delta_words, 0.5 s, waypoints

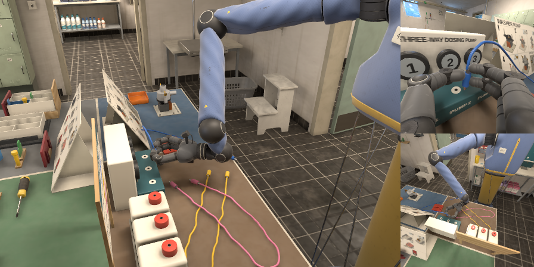R -179 636 993, -97 12 23, 23 -2 97, 6, tips 0 -15 158, 15 12 160, -15 14 160. Base. Camera 764, 0 49 87, 100 0 0

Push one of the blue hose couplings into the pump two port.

R left 24 down 11 near 18 tipaway 5 ccw 1 tipleft 5 close 6t500513493i500488494m500487494 B500500500
